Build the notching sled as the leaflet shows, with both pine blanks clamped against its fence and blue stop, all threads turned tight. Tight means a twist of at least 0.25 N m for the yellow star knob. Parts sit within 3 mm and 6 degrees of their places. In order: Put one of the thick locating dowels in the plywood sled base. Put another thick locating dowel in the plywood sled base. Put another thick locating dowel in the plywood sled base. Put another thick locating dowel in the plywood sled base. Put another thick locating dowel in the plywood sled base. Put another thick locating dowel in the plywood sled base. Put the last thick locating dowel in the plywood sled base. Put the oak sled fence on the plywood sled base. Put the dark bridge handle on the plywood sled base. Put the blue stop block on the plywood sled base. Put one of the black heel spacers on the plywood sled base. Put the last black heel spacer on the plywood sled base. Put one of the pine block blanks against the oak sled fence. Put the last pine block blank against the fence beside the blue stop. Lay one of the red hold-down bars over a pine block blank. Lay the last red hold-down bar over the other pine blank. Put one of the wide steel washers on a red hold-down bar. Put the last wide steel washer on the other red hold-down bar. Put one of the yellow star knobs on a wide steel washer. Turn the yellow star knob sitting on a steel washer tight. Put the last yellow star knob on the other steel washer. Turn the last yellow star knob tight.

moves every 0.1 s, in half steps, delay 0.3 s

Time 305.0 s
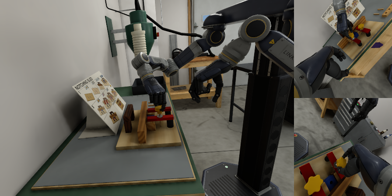C520 R504570415501600500548500412020t515523624i515570625m506545562r490543556l478542551e530539497 L543550377500600500594500466038t515480624i524427625m507427625r490460566l479461560e615550335

R502508502
R502508502
hold
hold
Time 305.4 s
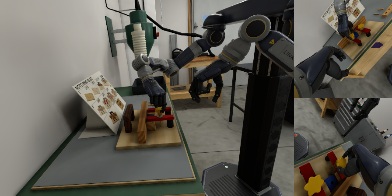C520 R504572415500600500547500412020t515523624i515570625m506545562r490543556l478542551e530540497 L543550377500600500594500466038t515480624i524427625m507427625r490460566l479461560e615550335

L502498500
L506498490
L510500478
L516500462
L523498446
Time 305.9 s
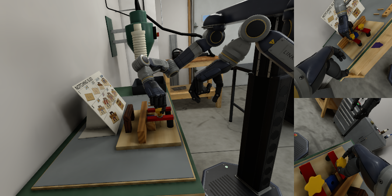C520 R504573415500600500547500412020t515522624i515570625m506545562r490543556l478542551e530541497 L543550377500600500594500466038t515480624i524427625m507427625r490460566l479461560e615550335

L525498440
L523498442
L518500456
L512500472
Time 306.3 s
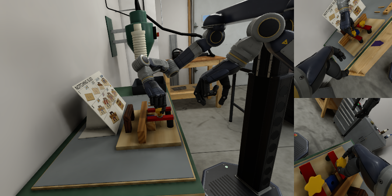C520 R504573415500600500547500412020t515522624i515570625m506545562r490543556l478542551e530541497 L546550369500600500594500466038t515480624i524427625m507427625r490460566l479461560e621551335

L506498488
hold
hold
hold
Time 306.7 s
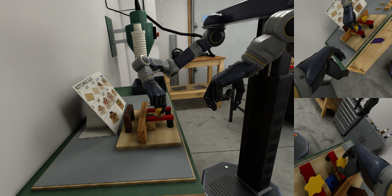C520 R504573415500600500547500412020t515522624i515570625m506545562r490543556l478542551e530541497 L550550359500600500594500466038t515480624i524427625m507427625r490460566l479461560e627552335

R500500500500544500500t502518496i503482495e516516528
R500500500500590500500
R500500500500604500500
R500500500500604500500t502519496
